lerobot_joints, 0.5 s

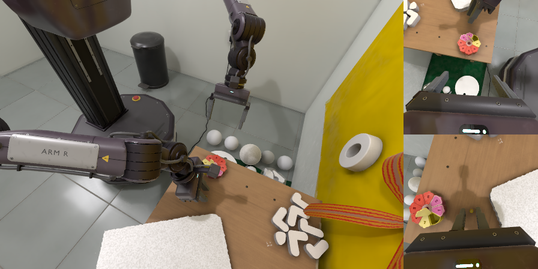R joints 30 40 -49 84 -45 -38 -106, 557 -197 428, 41 13 -90, 31 -95 0, 24. L joints 71 34 -93 85 -52 2 -127, 515 39 510, 5 -46 -88, -99 -11 0, 104. Torso joints 425. Camera 627 -394 969, -26 57 -78, 89 45 3
{"right_j1.pos": 30.2, "right_j2.pos": 40.4, "right_j3.pos": -49.1, "right_j4.pos": 84.1, "right_j5.pos": -45.0, "right_j6.pos": -37.7, "right_j7.pos": -105.8, "right_grip.pos": 22, "left_j1.pos": 71.3, "left_j2.pos": 34.1, "left_j3.pos": -93.3, "left_j4.pos": 84.9, "left_j5.pos": -51.9, "left_j6.pos": 2.2, "left_j7.pos": -127.0, "left_grip.pos": 95, "t1.pos": 425.1}

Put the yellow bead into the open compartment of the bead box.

{"right_j1.pos": 30.8, "right_j2.pos": 38.7, "right_j3.pos": -50.5, "right_j4.pos": 80.4, "right_j5.pos": -42.6, "right_j6.pos": -36.6, "right_j7.pos": -108.2, "right_grip.pos": 6, "left_j1.pos": 71.4, "left_j2.pos": 34.0, "left_j3.pos": -93.2, "left_j4.pos": 84.8, "left_j5.pos": -52.0, "left_j6.pos": 2.2, "left_j7.pos": -127.0, "left_grip.pos": 95, "t1.pos": 425.1}
